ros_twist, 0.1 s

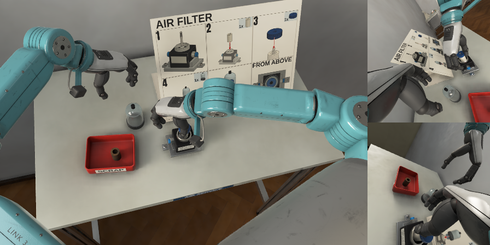R 520 150 96, 0 0 -100, 55 84 0, 48, tips 17 10 125, 24 73 125, 7 74 125. L 595 279 172, 0 0 -100, -57 82 0, 60, tips 15 -9 124, 24 -84 125, 6 -84 126. Base. Camera 127 166 799, 50 -6 -86, -5 -100 5

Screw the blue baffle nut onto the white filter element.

right_twist: {linear: {x: 0.066, y: -0.032, z: 0.005}, angular: {x: -0.01, y: -0.01, z: 0.71}}
right_gripper: {position: 0.039}
right_thumb: {thumb_x: -0.003, thumb_y: 0.020, thumb_z: 0.003}
right_index: {index_x: 0.000, index_y: 0.000, index_z: 0.000}
right_middle: {middle_x: 0.000, middle_y: 0.000, middle_z: 0.000}
left_twist: {linear: {x: 0.000, y: 0.000, z: 0.000}, angular: {x: 0.00, y: 0.00, z: 0.00}}
left_gripper: {position: 0.060}
left_thumb: {thumb_x: 0.000, thumb_y: 0.000, thumb_z: 0.000}
left_index: {index_x: 0.000, index_y: 0.000, index_z: 0.000}
left_middle: {middle_x: 0.000, middle_y: 0.000, middle_z: 0.000}
cmd_vel: {linear: {x: 0.000, y: 0.003}, angular: {z: 0.01}}
